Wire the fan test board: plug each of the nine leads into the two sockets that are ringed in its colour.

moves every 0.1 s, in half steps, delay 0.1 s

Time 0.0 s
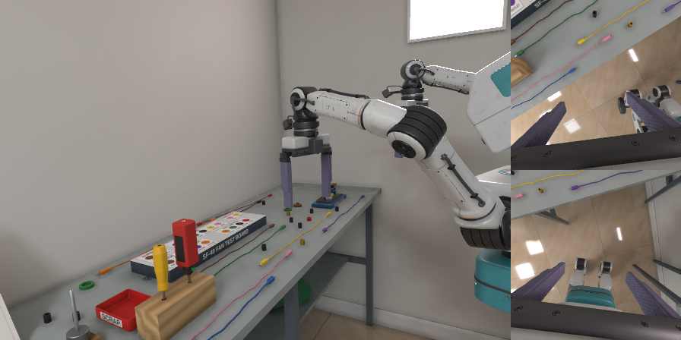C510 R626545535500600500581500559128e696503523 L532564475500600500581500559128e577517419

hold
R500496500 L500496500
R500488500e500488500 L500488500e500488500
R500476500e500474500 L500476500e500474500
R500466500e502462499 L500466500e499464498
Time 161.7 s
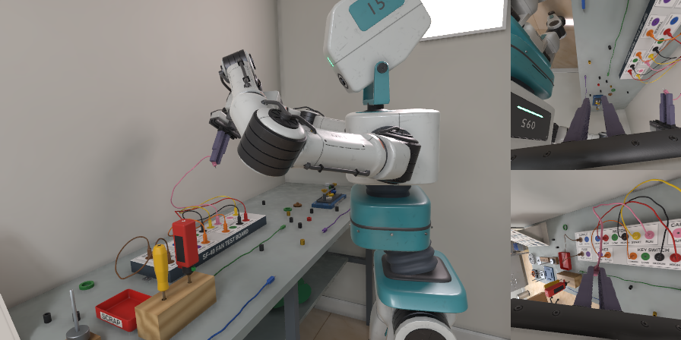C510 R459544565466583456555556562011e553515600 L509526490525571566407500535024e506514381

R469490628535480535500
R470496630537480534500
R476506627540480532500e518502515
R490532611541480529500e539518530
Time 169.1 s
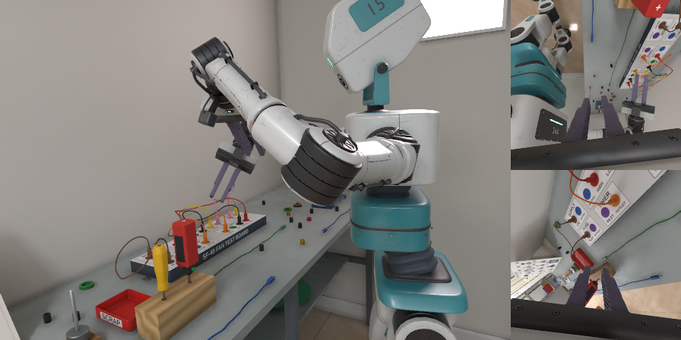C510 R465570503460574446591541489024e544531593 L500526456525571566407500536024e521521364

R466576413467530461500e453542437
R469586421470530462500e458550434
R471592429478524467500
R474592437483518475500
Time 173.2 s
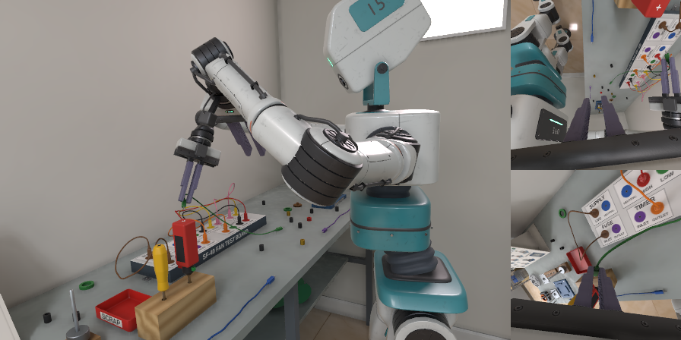C510 R444561501470589466581543541011e527518561 L500526456525571566407500536024e521521364

R487488618547464532500e524476560
R487500618550464533500e529478564
R487510615552466532500
R489520614554468528500
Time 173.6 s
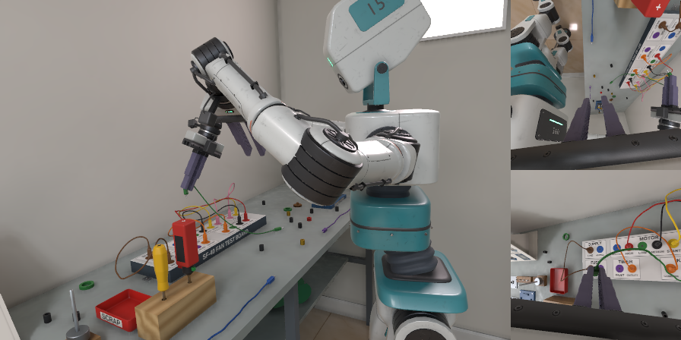C510 R441561527453588489553538576011e534514576 L500526456525571566407500536024e521521363

R490534608556470527500
R494556595555474525500
R496580575551478523500
R498598548539486519500e511534522
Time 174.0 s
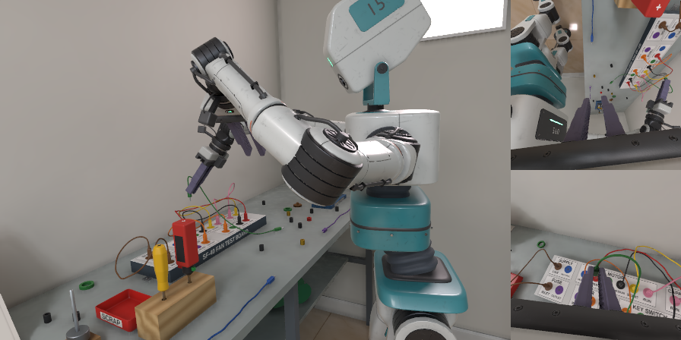C510 R439573548437576512530510595011e540518587 L500526456525571566407500536024e521521364

R499606526525492511500e499540505
R500598512513496506500e495542499
R500582507504498502500
R500560504
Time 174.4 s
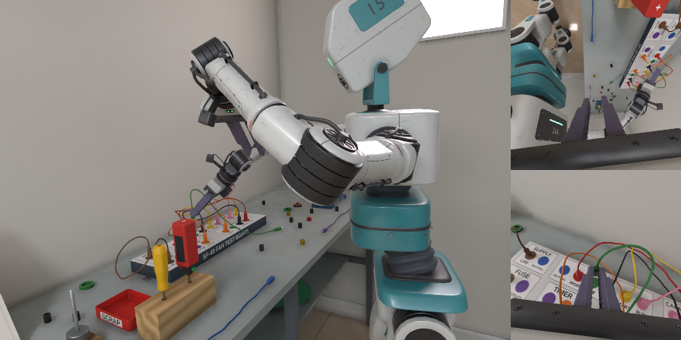C510 R440592551432571519526500597011e540525588 L500526456525571566407500536024e521521364

R501542502
R500522500
R500506500
hold
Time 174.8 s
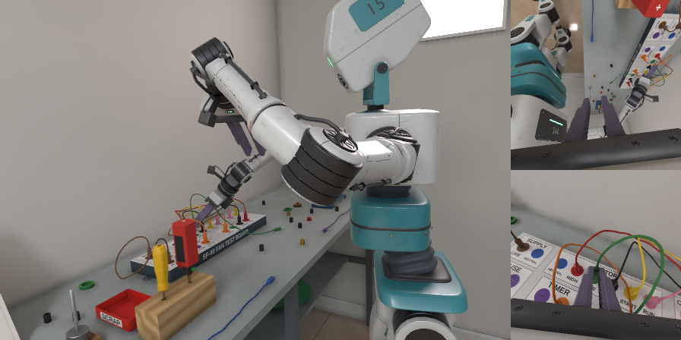C510 R439600552432571518526500597011e539530587 L500526456525571566407500536024e521521364

hold
hold
hold
R500500500
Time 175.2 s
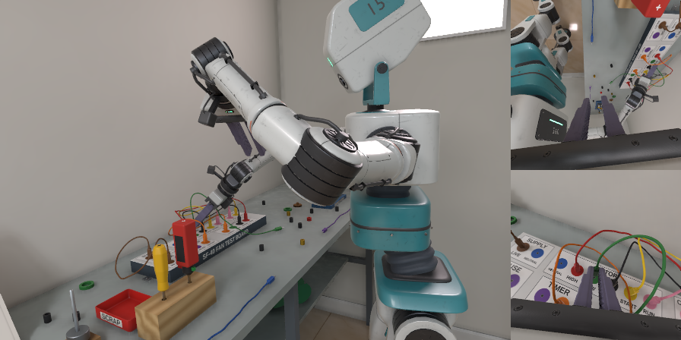C510 R439600552432571518526500597011e539530587 L500526456525571566407500536024e521521364

R500504500
R499510498
R499512498
R500512500
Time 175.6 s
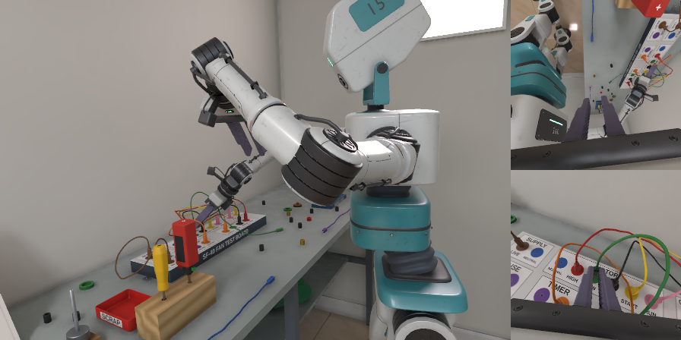C510 R439602552432571518526500597011e539531587 L500526456525571566407500536024e521521364

R500514500
R500514500
R500512500
hold
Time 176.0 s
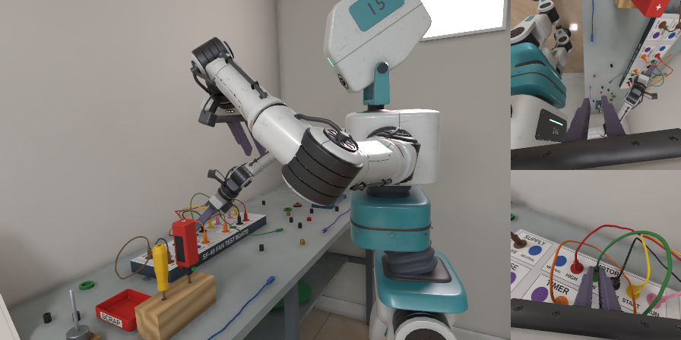C510 R439604552432571518526500597011e539533587 L500526456525571566407500536024e521521364

hold
R500514500499500498500
R502526499500500496500
R502530499499500494500
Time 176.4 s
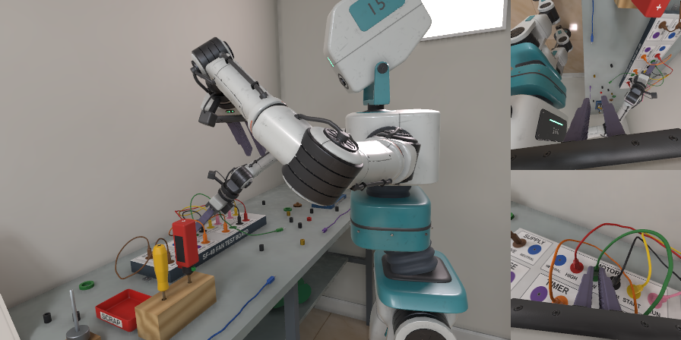C510 R439605552432571519526500597011e539534586 L500526456525571566407500536024e521521364

R502532499
hold
R502526499
R502512499498500497500e500494500
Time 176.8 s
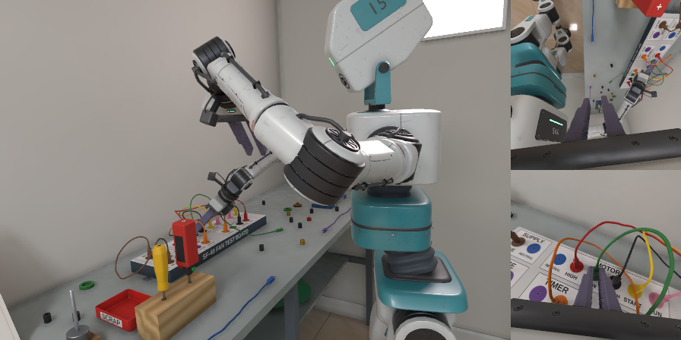C510 R439606552432571519526500597011e539534586 L500526456525571566407500536024e521521363

R500498500499500498500
R500494500500500500500
hold
hold
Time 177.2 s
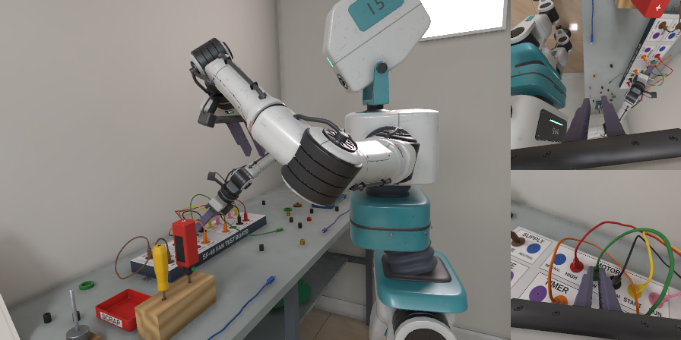C510 R439606552432571519526500597011e539533586 L499526456525571566407500536024e521521363

hold
R500494500500500500513
hold
hold
hold
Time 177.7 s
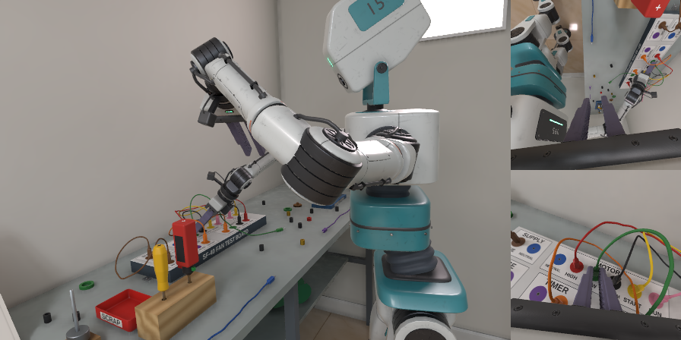C510 R439605552432571518526500597023e539533586 L499526456525571566407500536024e521521363

hold
hold
hold
hold
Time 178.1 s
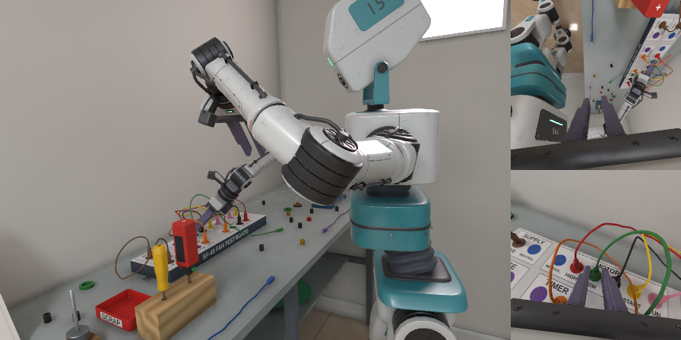C510 R439605552432571519526500597024e539533586 L500526456525571566407500536024e521521363

R502502499
hold
hold
hold
R516484495 L503502521500500500509
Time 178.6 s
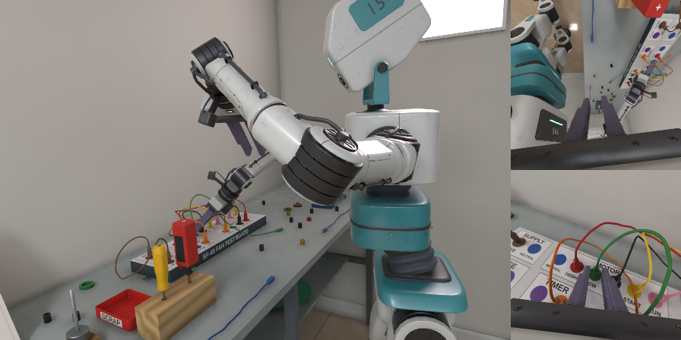C510 R440605552432571519526500597024e539533586 L500526456525571566407500536024e521521363

R536464490 L504510546
R554440489 L507528570
R569426487502502499500e524454528 L508544588499498498500
R577416489503506498500e522446522 L510556594500498496500
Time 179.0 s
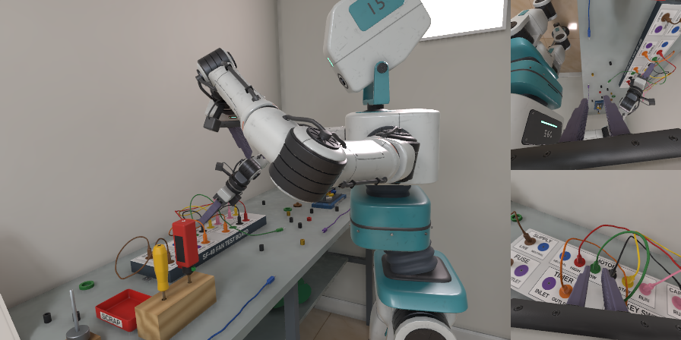C510 R449595549432571519526500596024e542529591 L501530468525571566407500536033e517520367

R580410497503510498500e524440516 L511562596500498496500
R575408516505512497500e531444521 L508560600500498496500e453506554
R565406535505510497500e543450528 L509552604500500496500e450498565
R552412560502508496500e559456540 L511544608498500497500
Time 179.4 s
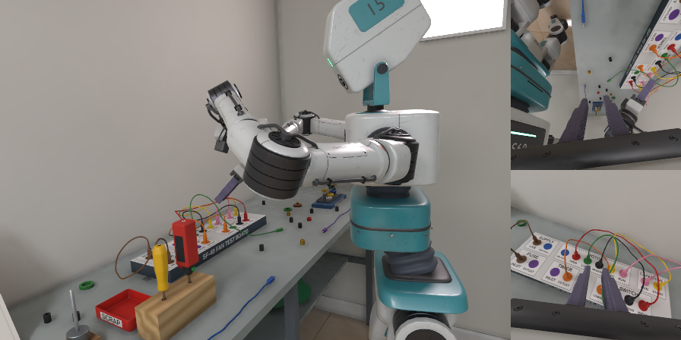C510 R465575551434570525532496595024e548517596 L503543490528571565406504535033e507522377

R540418579 L510540610498500497500
R534416587499502498500 L511538612
R535418586 L511540612500500500500
R534418584497498499500 L510542610498500501500
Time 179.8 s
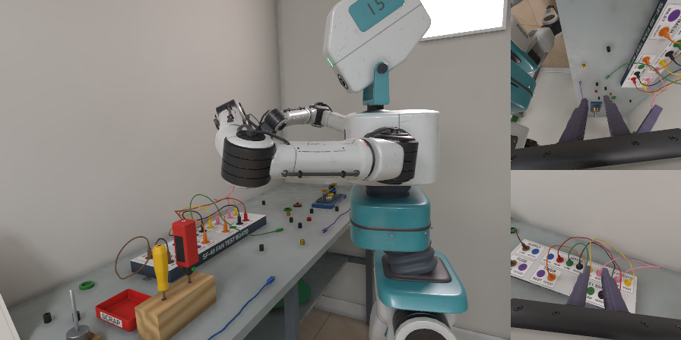C510 R474556568435571527535496594024e564510606 L506552514530571563407507536033e496522396

R533420583496494500500 L508546607498502501500
R532418581497492502500e583498525 L509552604501504502500
R530418578499492503500 L510560602502504503500
R526426566499492503500e536502506 L510568594502504503500e500524589
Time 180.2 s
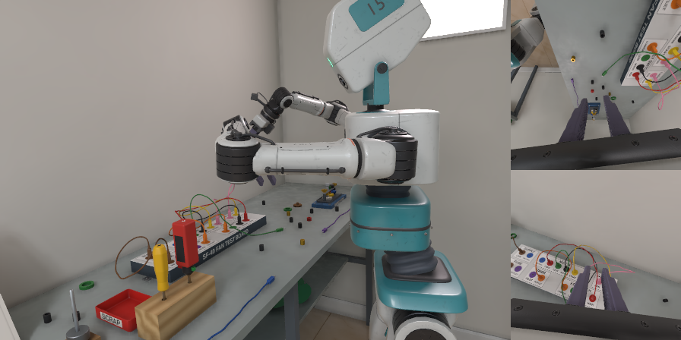C510 R483535588433571521529499596024e587509615 L508565540532572562408507539033e491526424

R522442557498494501500e539504507 L508576588503506505500
R518464545498496501500 L505584583506506506500
R514480536 L507590578506506506500
R507492519 L509592569506506506500
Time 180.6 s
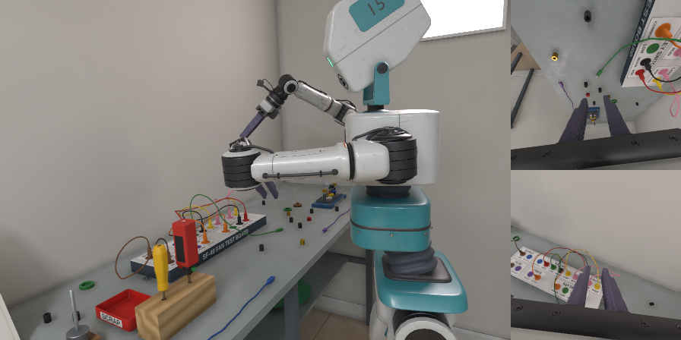C510 R487526598432571518526501597024e594511616 L510583559533571562410503544033e493536442

L510592564505506504500e525550562
L510584552
L509572539502500503500
L506556526
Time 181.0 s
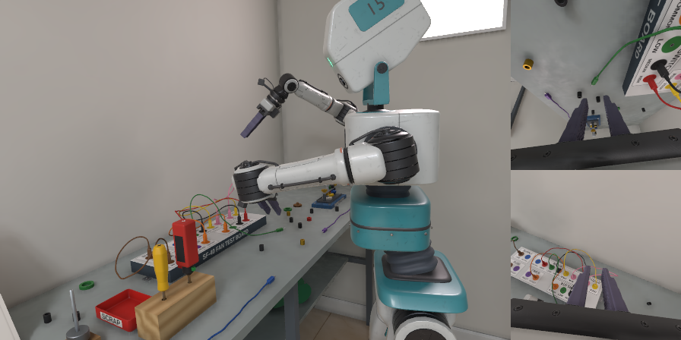C510 R487526599432571518526500597024e594511616 L513601571534571562412501547033e498546454

L504536519
L502518508
hold
hold
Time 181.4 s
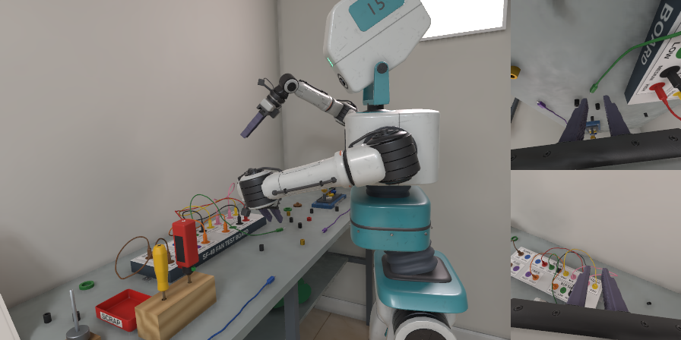C510 R487526599432571518526500596024e594511616 L514606573533571562412500547033e500549457

L509512518
L518526534
L516540527
L508546514
